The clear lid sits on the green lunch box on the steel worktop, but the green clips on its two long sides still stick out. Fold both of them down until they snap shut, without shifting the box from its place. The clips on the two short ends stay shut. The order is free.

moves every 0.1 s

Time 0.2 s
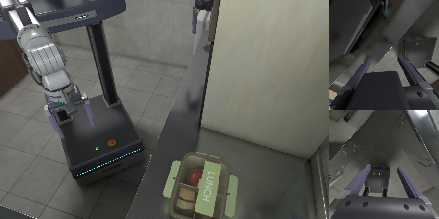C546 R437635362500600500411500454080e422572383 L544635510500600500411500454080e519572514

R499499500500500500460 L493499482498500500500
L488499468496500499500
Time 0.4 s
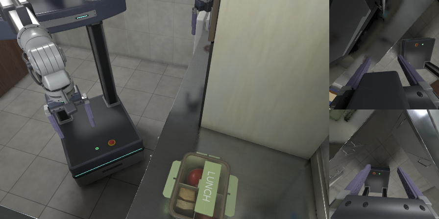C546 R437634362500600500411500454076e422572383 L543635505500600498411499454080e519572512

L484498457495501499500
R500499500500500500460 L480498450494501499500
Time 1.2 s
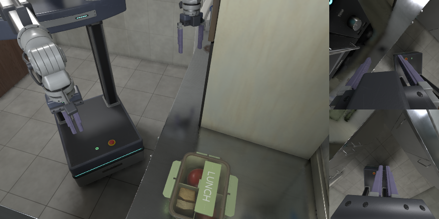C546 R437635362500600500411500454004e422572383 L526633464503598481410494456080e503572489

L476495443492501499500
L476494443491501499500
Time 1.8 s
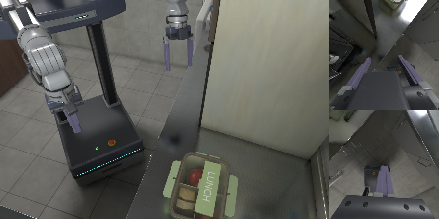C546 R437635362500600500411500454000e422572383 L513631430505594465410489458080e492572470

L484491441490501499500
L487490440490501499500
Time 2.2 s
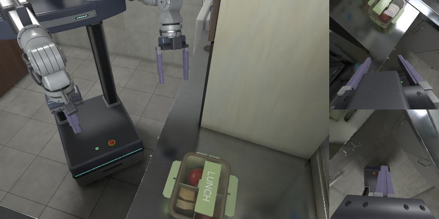C546 R437635362500600500411500454000e422572383 L508627407506588454409486461080e488572457

R514499494496496497500 L495489439490501498500
R526498489492493496500 L498488439491501498500
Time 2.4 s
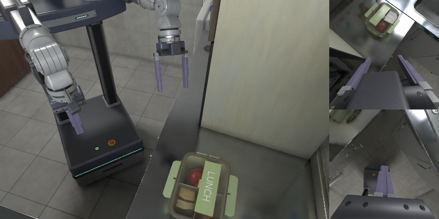C546 R440635361502600496413500451000e423572383 L507625395507585448409485463080e487572449

R535497485489491495500 L502488440491500499500
R542495482486490495500 L506487440491500499500
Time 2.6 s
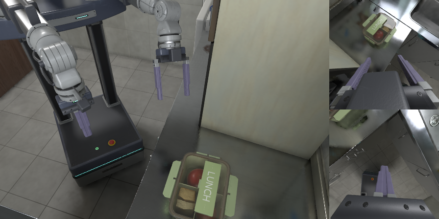C546 R447634358505599489416498446000e427572384 L508623383508582443408483463080e488572441

R545493480485489495500 L508487440490501498500
R547491480484489495500 L511487442491501498500
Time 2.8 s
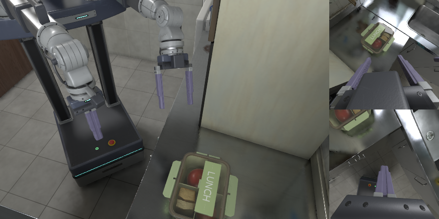C546 R456633354510597479420495440000e433572385 L510621371508578439408482465080e490572433

R547489480483489495500 L514486442491501498500
R546486480483489496500 L518486443491500499500
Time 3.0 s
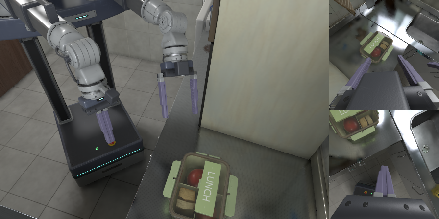C546 R465631350514594469425490435000e438572387 L513619360509575434408481467080e493572424

R545484480482489496500 L520485443491500498500
R544482481482489496500 L523485444491500498500
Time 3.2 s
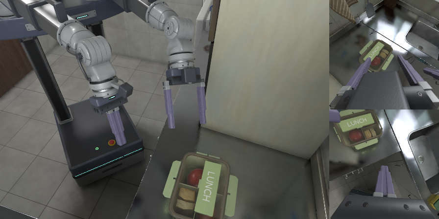C546 R474628345519590460429484431000e444572388 L517616349509571430408480468080e496572416

R543481482482490497500 L525485446491501498500
R542479482482491497500 L529485449491501499500
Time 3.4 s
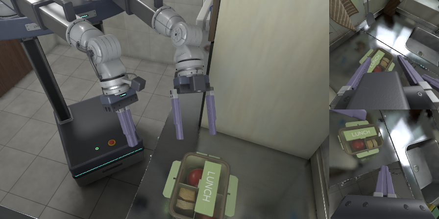C546 R483625342523584451434477429000e448572390 L522614338510567426407479469080e501572408

R541476482481492497500 L531485451492500499500
R537475484481493498500 L532485454492500498500
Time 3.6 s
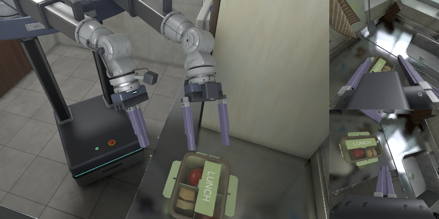C546 R491620338528577443437469429000e453572391 L528611329510563423407478470080e507572400

R533475486482494498500 L530486458493500498500
R526478489486495498500 L526488467494500499500
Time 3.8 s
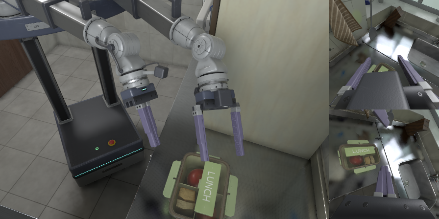C546 R497616336531570435440462430000e458572392 L534609321510559420407478472080e512572393

R520481491489496498500 L520490475495500499500
R512487495493498499500 L512492485
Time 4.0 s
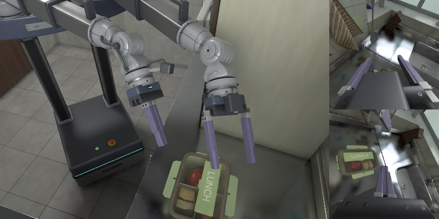C546 R501613334533565432441458431000e460572393 L538608316511557418407478472080e516572389

L505495494
hold
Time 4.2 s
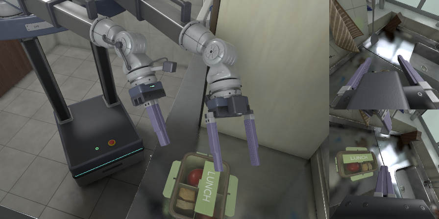C546 R502612334533564431441457432000e462572393 L539607315511556418407478472080e518572387

hold
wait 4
R498498501 L498497501499500500500
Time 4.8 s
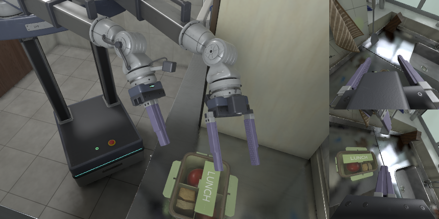C546 R501612334533564431441457432000e461572393 L539607315511556418407478472080e518572388

hold
hold
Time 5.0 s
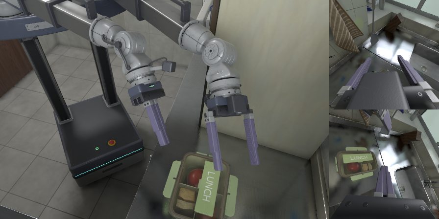C546 R501612334533564431441457432000e461572393 L538607315511556418407477472080e518572388

hold
hold
R499501500 L499502501
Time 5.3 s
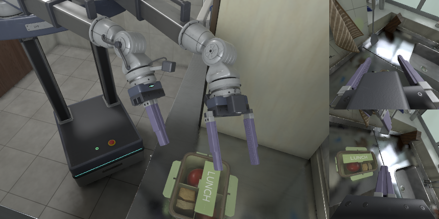C546 R501612334533564431441457432000e461572393 L538607315511556418407477473080e518572388

R499506500e499508500 L499507501e500508500
R499513500e499515500 L499514501e500515500
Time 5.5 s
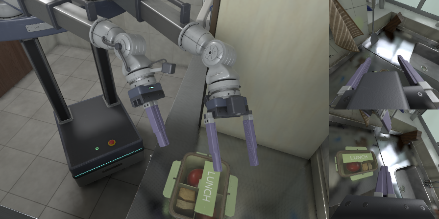C546 R501614334533564431441457432000e461573393 L538609316511556418407477472080e518573388

R499520501e499520499 L500520500e500520499
R499526501e500524499 L500526500e501524498
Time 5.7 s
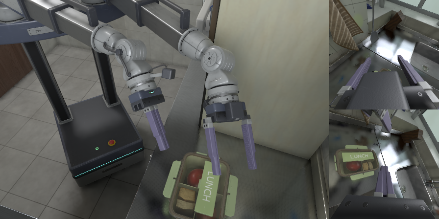C546 R501618334533564431441457432000e461577393 L538613315511556418407478472080e518577388

R499529501e501525498 L499530500e501525497
R499528500e501525498 L499529501e500525498
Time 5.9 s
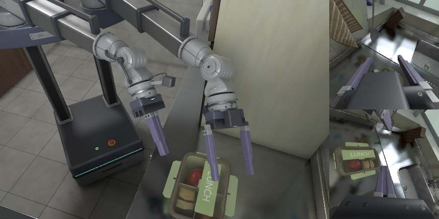C546 R501624334533565431441457431000e461582393 L538619315511557418407478472080e518582387

R499527500e500525498 L499528501e500525499
R499526501e500525499 L499526501e500525500
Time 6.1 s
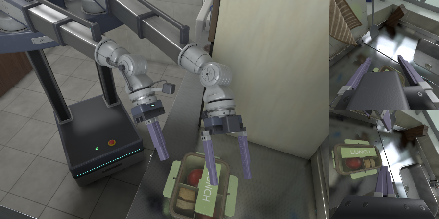C546 R501629334533565432441457431000e461587393 L539624315511557419407478472080e518587387

R499527501498499499500e500525499 L499527501e500525499
R499526501e500525500 L499526501e500525500
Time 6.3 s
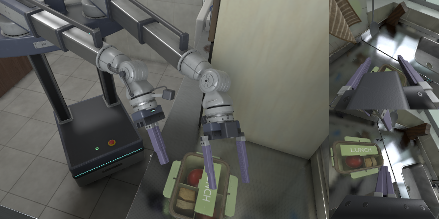C546 R501634334533565432442457431000e461592393 L538629316511557419407478472080e518592387

R499527500498500499500e500525499 L499527500e500525499
R500527501e501525499 L499527500e500525499
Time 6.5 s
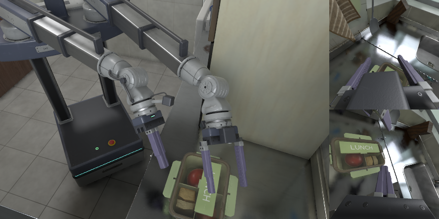C546 R501639334533565432441457431000e461597393 L538634315511557419407478472080e518597387

R500527501e501525500 L499526500e500525499
R499526501e500525500 L499525501e500525500
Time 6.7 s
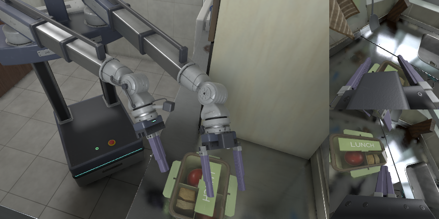C546 R501644334533565432441457431000e461602393 L538639315511557419407478472080e518602387

R499526500e500525500 L499526501e500525500
R499526500e500525500 L499526501e500525500
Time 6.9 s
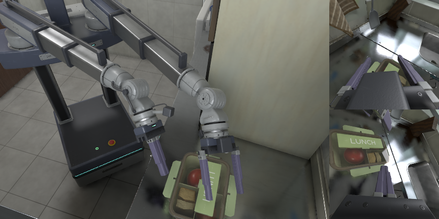C546 R501649334533565432441457431000e461607393 L538644316511557419407478472080e518607387

R499524500e499525501 L500524500e500525500
R499519501e498524503 L499519500e500524502
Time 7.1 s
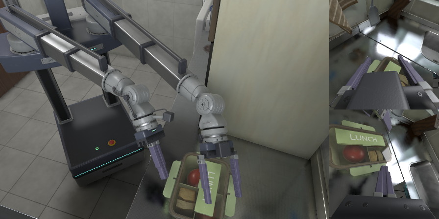C546 R501654334533565431441457431000e461612393 L538649315511557418407478472080e518612387

R499511501e499516502 L499511501e500516502
hold
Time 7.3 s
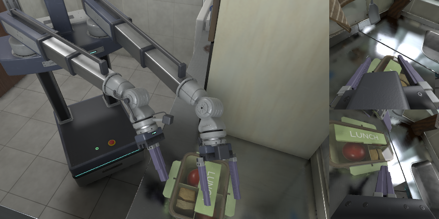C546 R501656334533564430441457432000e461616393 L538651315511556418407477473080e517616388

hold
hold
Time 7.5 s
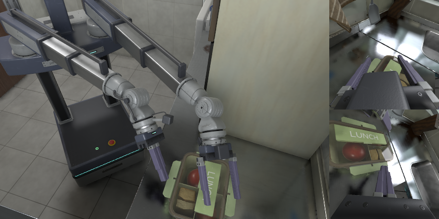C546 R501656334533564430441457432000e461616393 L538651316511556418407477473080e518616388

hold
R500505501502500505500 L501505500503500505500
R501512502505499510500 L503511500506500511500
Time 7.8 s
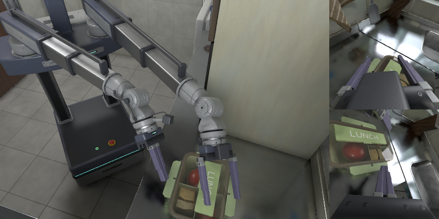C546 R501656334532565431442456432000e461616393 L538651316510557418407476472080e518616388

R502516502506499513500 L504515499508500515500
R501516501507499514500 L504515499509500517500
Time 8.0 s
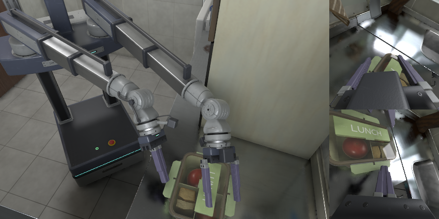C546 R501660334527570434446454429000e465616391 L539655315504562421410469471080e523616385

R500515501507499514500 L502513499509499517500
R500514501507499514500 L502511499509499517500
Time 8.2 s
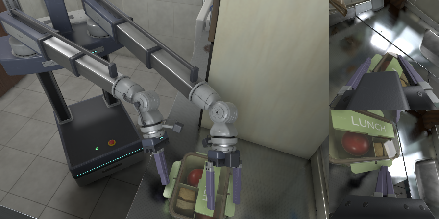C546 R502663334521575437451452427000e469616389 L540658315497566425414460468080e527616382

R501513501507499514500 L500509499508499517500
R502511500507499514500 L500507500508500516500
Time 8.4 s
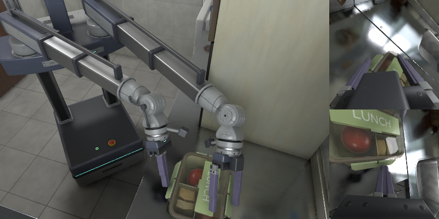C546 R502666334514580441456451424000e474616387 L540660315490570429419452465080e532616379

R504509499506499513500 L498505501508500515500
R505506498505500510500 L496503501507500513500
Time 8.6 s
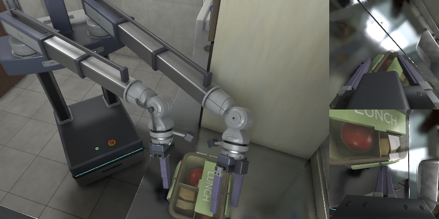C546 R503668334507583445461451422000e479616384 L540661315482572433425446462080e536616377

R506503498504500506500 L493501502504500509500
R506500498 L492499502502500505500
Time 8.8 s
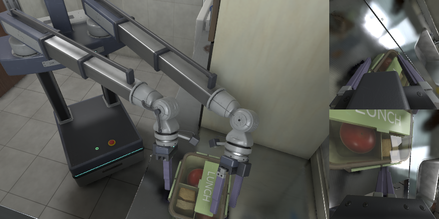C546 R503669334502585447463451421000e482616382 L540662315478573435428443460080e539616376

R507499498 L491498502
R508498498 L490498502501501502500
